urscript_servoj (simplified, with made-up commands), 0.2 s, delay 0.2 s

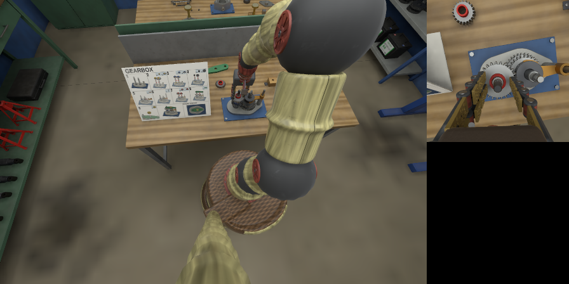R joints 28 -7 35 112 -1 30 2, 440 -219 146, 15 -9 -98, -49 -87 1, 45. Torso joints 196. Camera 24 163 841, 32 -17 -93, -47 -88 0
servoj([0.4866, -0.1207, 0.6046, 1.9516, -0.0195, 0.5276, 0.0393])
rq_move(169)
set_torso([0.196])

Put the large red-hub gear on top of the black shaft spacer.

servoj([0.4852, -0.1308, 0.5907, 1.9489, -0.0193, 0.5547, 0.0405])
rq_move(158)
